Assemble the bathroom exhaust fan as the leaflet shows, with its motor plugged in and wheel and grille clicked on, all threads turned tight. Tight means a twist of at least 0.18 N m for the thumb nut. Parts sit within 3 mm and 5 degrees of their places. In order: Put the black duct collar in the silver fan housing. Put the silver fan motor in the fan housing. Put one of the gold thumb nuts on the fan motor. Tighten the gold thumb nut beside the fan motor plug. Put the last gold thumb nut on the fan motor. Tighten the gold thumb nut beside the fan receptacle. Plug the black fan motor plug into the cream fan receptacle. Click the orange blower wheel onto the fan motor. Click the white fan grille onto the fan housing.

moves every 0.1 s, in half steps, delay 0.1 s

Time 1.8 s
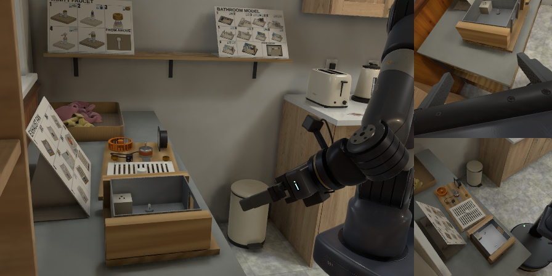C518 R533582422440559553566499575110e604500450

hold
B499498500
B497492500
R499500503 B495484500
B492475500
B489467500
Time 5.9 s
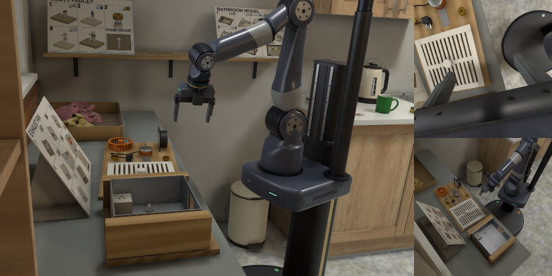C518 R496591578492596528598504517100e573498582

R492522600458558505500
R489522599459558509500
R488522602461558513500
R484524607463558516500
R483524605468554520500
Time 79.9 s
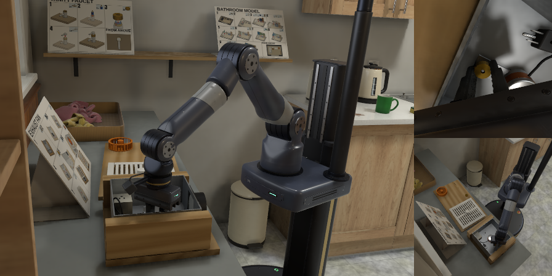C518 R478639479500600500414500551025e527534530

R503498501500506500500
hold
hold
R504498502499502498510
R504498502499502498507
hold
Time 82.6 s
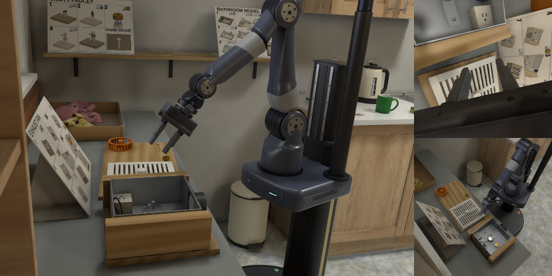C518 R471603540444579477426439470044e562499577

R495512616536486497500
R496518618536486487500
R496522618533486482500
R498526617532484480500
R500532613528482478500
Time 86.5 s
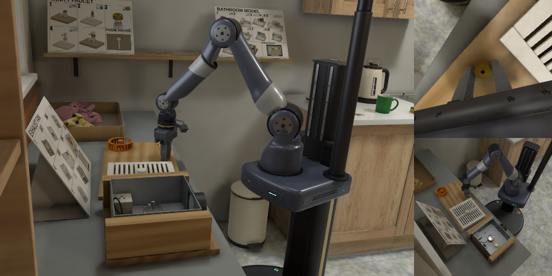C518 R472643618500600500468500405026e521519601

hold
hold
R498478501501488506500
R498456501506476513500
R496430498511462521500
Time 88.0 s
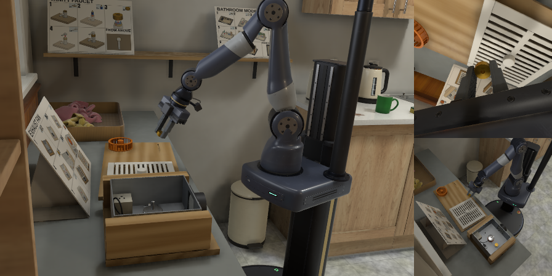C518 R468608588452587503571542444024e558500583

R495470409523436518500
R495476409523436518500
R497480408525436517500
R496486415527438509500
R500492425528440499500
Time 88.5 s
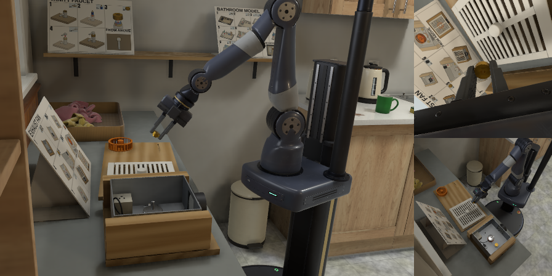C518 R467603566441580492581559497024e562499581

R502498428531438490500
R504502431531438485500
R503504432531438485500
R504506434531438485500
R505508433530436484500
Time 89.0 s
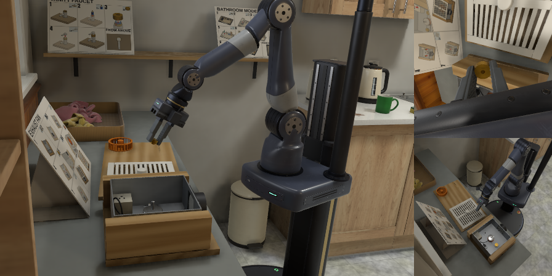C518 R467603547456589486570543557024e558500577

R505510436527436483500
R505512436524436482500
R505512436524434482500
R505512436523434483500
R506512437520434483500
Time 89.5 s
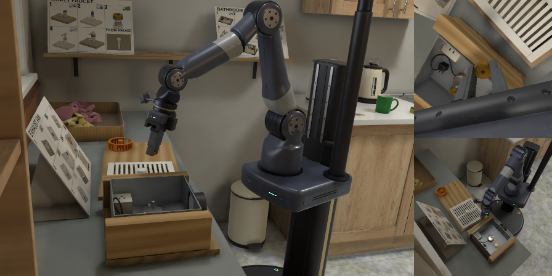C518 R468606530479597490526515595024e546504568

R505514440519434481500
R504518443517438482500
R504526450512446485500
R503538460507458489500
R501558476503476493500
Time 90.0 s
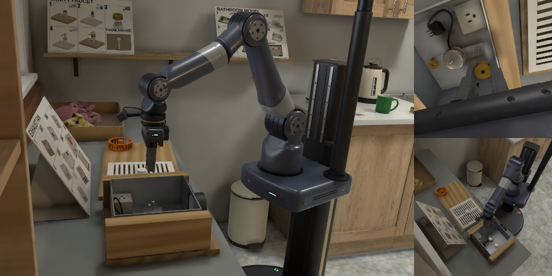C518 R469613513499600500468500595024e532515554

R502574492
R502572499
R501556502
R501540502
R501528502
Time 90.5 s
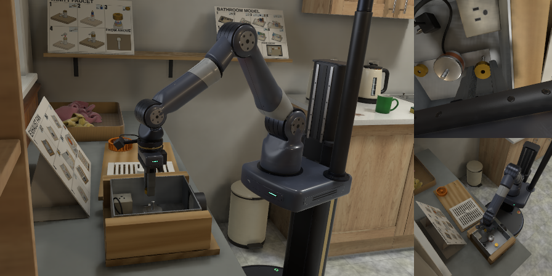C518 R469629512500600500465500594024e526521549

R501518502
R501512502
hold
R501502502
hold
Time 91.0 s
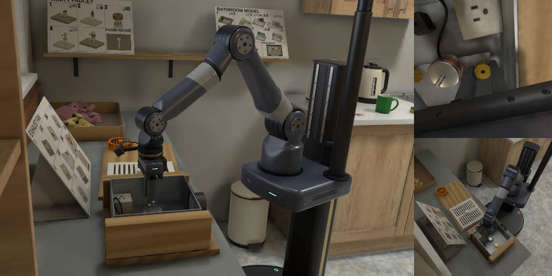C518 R469633512500600500465500594024e525522548

R501498502
hold
hold
R502498503
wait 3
R501504502
R501512502
R501514502
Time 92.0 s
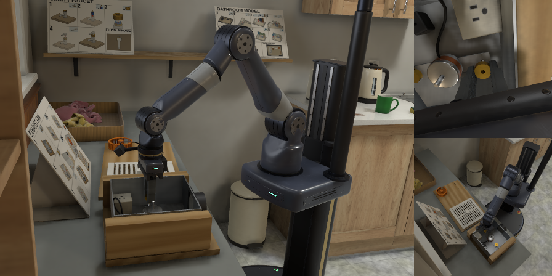C518 R470633512500600500465500594024e525523548

R501508502
R501506502
R503508501
R503512501
R501512502
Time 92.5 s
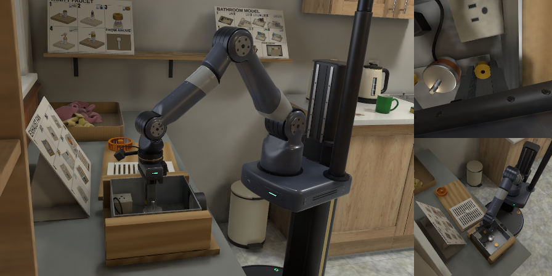C518 R470637512500600500465500594024e523524547

hold
hold
R504502502501550497500
R504502502501600497500
R504502502500620500500
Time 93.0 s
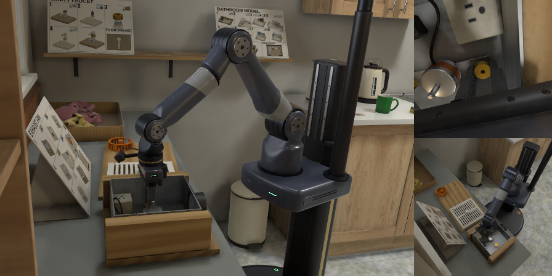C518 R469638512500600500478500598024e523525547

R504502502500620500500
R504502502500620500500
R504502502500622500500
R504502502499620498500
R504500502499620498500
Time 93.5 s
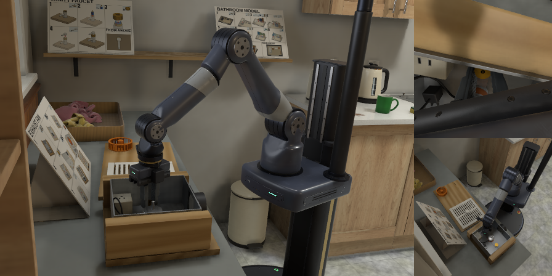C518 R469638512500600500578500562024e523525547

R504500502500620500500
R504500502500622500500
R504500502500622500500
R505500504500620500500
R505500504500622500500
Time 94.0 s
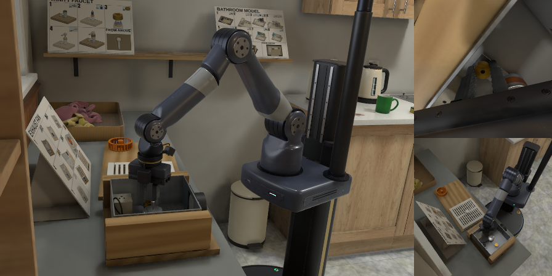C518 R469638512500600500590500457024e523525547

R505500504500622500500
R505500504499622498500
R506500501499622498500
R506500501500622500500
R506500501499622498500
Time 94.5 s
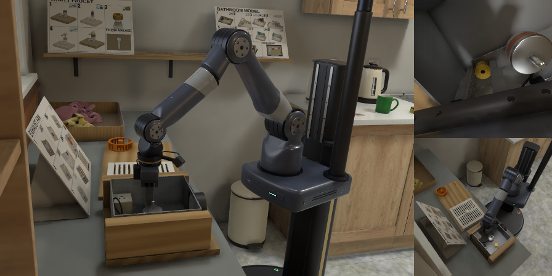C518 R469638512500600500501500400024e523525547

R506500501499620498500
R506500501499622498500
R506500501499622498500
R506500501500622500500
R506500501500622500500
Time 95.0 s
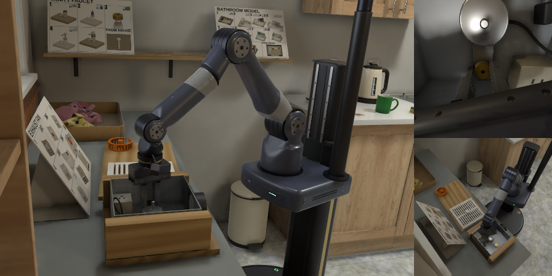C518 R469638512500600500410500456024e523525547

R506500501499620498500
R506500501500622500500
R504500502500616500500
R504500502500572500500
R504500502500526500500
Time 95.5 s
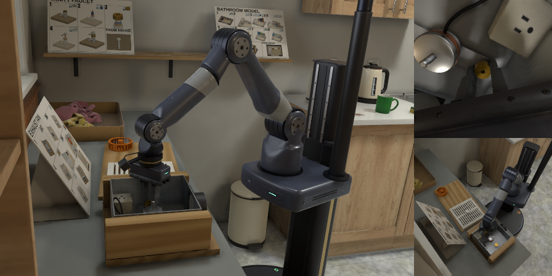C518 R469638512500600500420500560024e523525547

hold
hold
R504500502500500500510
R504500502500500500508
hold
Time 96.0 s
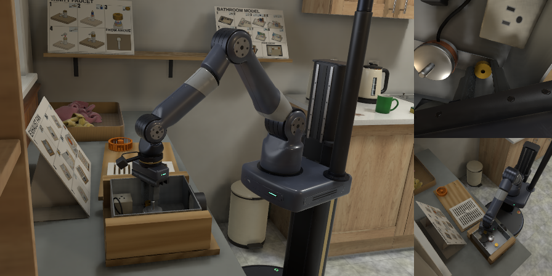C518 R470638512500600500427500569032e523525547

hold
R500498500500474500500
R500496500499426498500
R501496502499392498500
R501498502500382500500
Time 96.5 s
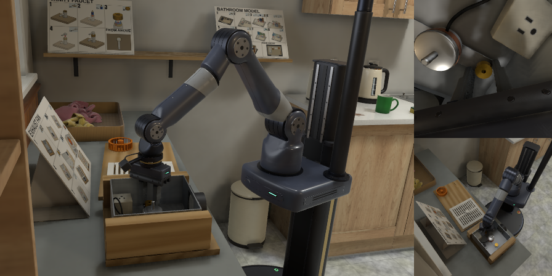C518 R470638512501600500408501539032e523525547

R501498502498380501500
R501498502498380501500
R501498502500380500500
R503498501500378500500
R501500502500378500500
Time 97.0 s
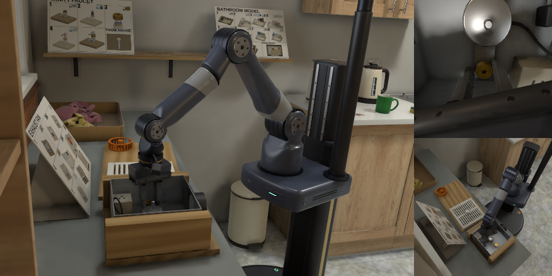C518 R470638512501600500432501426032e523525547

R501498502500380500500
R501498502500382500500
R501498502500378500500
R501500502500380500500
R501500502499382498500
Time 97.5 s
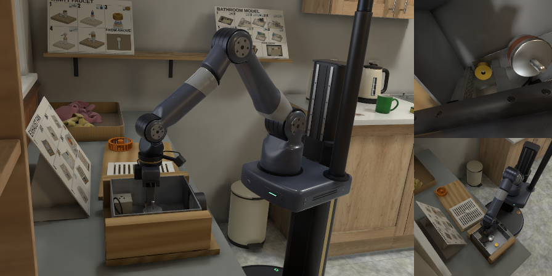C518 R470638512500600500526500404032e523525547

R501498502499380498500
R501498502500380500500
R501498502500380500500
R501498502500380500500
R501498502500380500500
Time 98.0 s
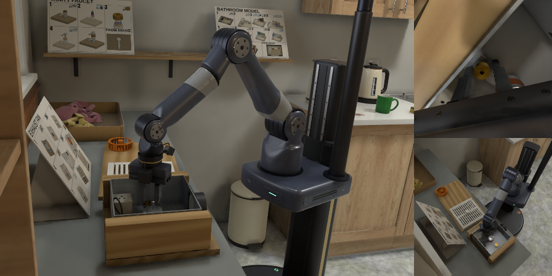C518 R470638512501600501598499482032e523525547

R501498502498382501500
R501500502498380501500
R501500502500378500500
R501498502500380500500
R501498502500378500500
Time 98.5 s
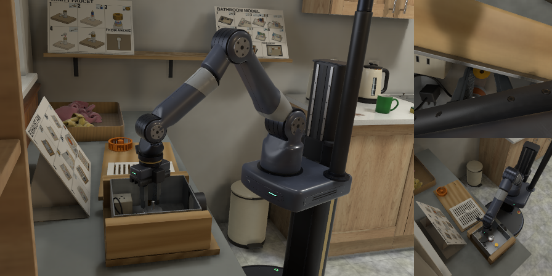C518 R470638512501600501559499581032e523525547

R501498502500380500500
R500500500500382500500
R501498502498406501468
R501498502498454501500
hold
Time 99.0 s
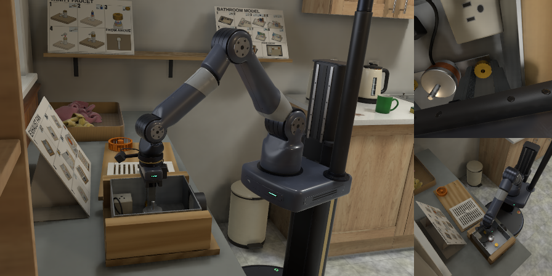C518 R470638512500600500465500594025e523525547

hold
R501498502500528500500
R501498502500574500500
R501498502500608500500
R501498502500620500500
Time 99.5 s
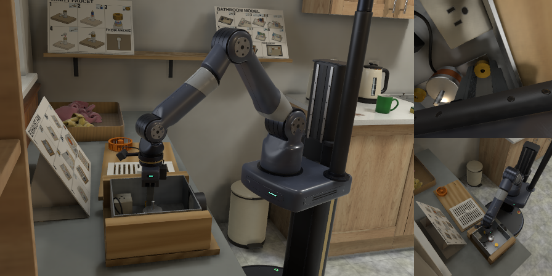C518 R470638512500600500500500600024e523525547

R501498502500620500500
R502498503500620500500
R502498503500620500500
R502498503500620500500
R503498505500622500500
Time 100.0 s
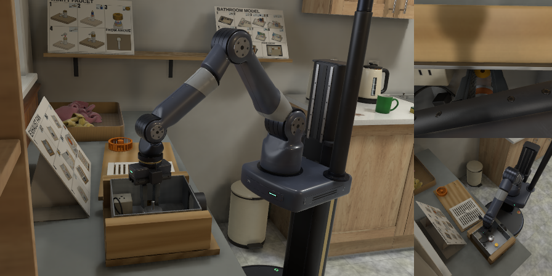C518 R470638512500600500590500543024e523525547

R503498505500620500500
R503498505500618500500
R504498507502620499500
R506498506502620499500
R506498506499620498500
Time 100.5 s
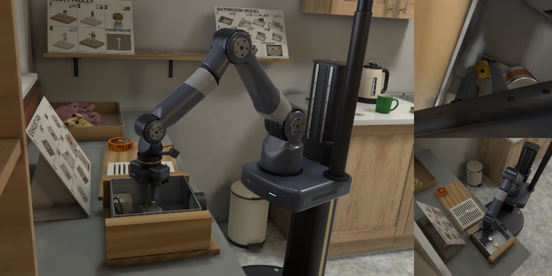C518 R469638512500600500579500438024e523525547

R508498505499622498500
R508498505501620497500
R508498505501620497500
R508498502501622497500
R508498502501618497500
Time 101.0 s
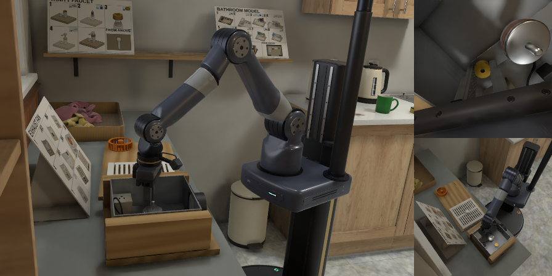C518 R469638512500600500478500402024e523525547

R508498502499620498500
R507498500499620498500
R507498500499620498500
R506498499499620498500
R506498499499620498500
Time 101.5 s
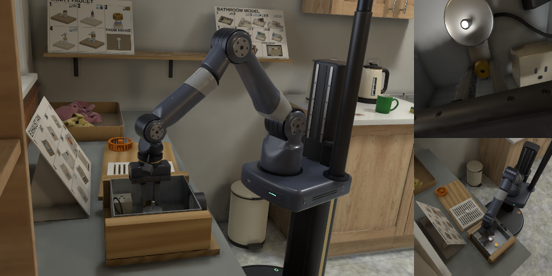C518 R469638512500600501403500477024e523525547

R504498500500622500500
R503498498500620500500
R503498498500594500500
R502498499498546501500
hold
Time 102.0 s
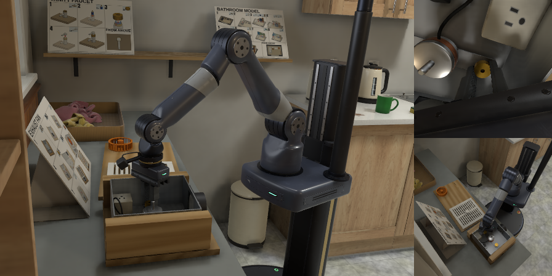C518 R470638512501600501427500569024e523525547

R502498499
R502498499500500500500
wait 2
R502498499500500500510
R502498499498500501508
hold
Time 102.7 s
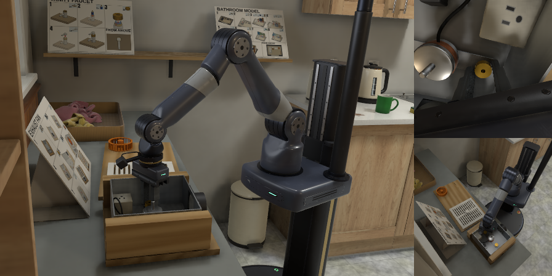C518 R470638512501600501428500569034e523525547

hold
R501500502500472500500
R501500502500424500500
R501498502500392500500
R501498502500382500500
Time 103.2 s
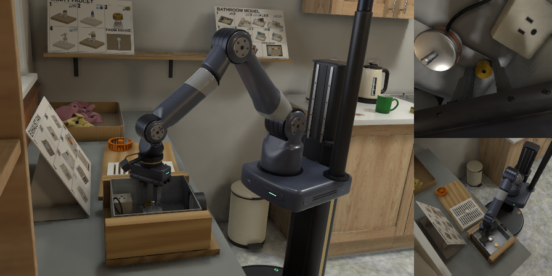C518 R470638512500600500404500528032e523525547

R501498502500380500500
R501498502500380500500
R501498502500382500500
R501498502499382498500
R501500502499380498500
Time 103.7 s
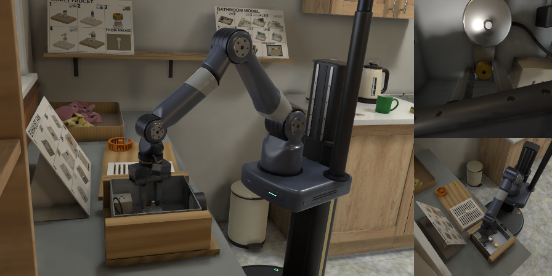C518 R470638512501600500424501435032e523525547

R501500502500378500500
R501498502500378500500
R501498502500378500500
R501498502500380500500
R501498502500382500500
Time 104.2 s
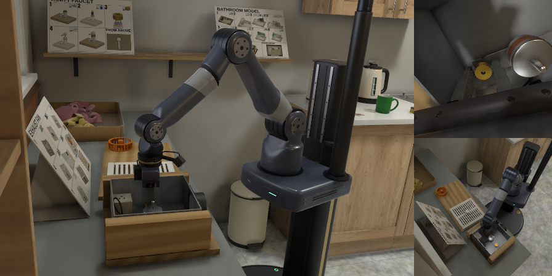C518 R470638512501600501527500404032e523525547

R501498502500380500500
R501498502500380500500
R501498502500380500500
R501498502499382498500
R501500502499380498500
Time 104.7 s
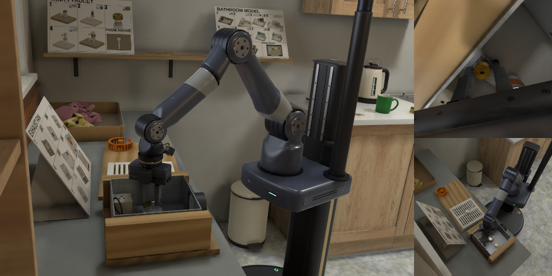C518 R470638512501600501598499482032e523525547

R501500502498380501500
R501498502498378501500
R501498502500380500500
R501498502500378500500
R501498502500380500500
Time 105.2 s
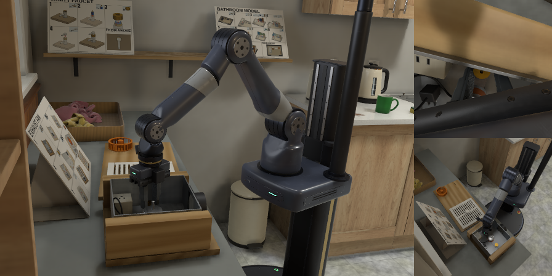C518 R470638512501600501549499587032e523525547

R501498502500382500500
R501500502500378500500
R501500502498406501468
R501498502498454501500
R501498502500488500500
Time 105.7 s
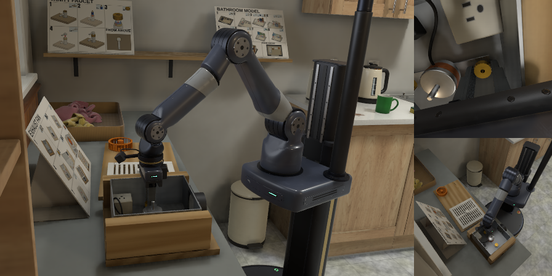C518 R470638512500600500465500594025e523525547

hold
R501498502500528500500
R501498502500574500500
R501498502500608500500
R501498502500618500500
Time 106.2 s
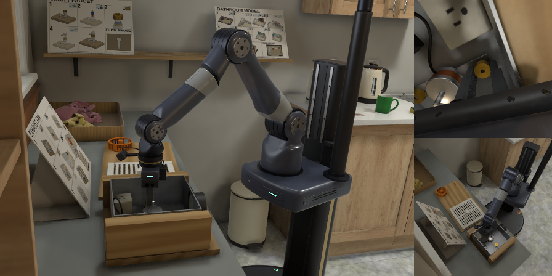C518 R470638512501600500500500600025e523525547

R501498502500620500500
R502498503500620500500
R502498503500620500500
R502498503500622500500
R503498505500622500500
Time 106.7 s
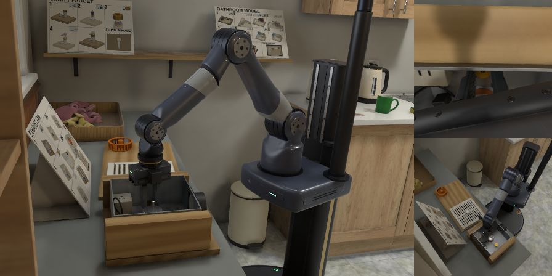C518 R470638512500600500590500543025e523525547

R503498505502620499500
R503498505502620499500
R505498504502618499500
R506498506500620500500
R506498506500620500500
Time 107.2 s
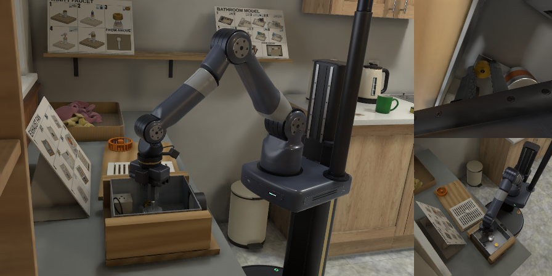C518 R469638512500600500578500437024e523525547

R508498505501620497500
R507498503501620497500
R507498503501620497500
R507498503499620498500
R507498503499622498500
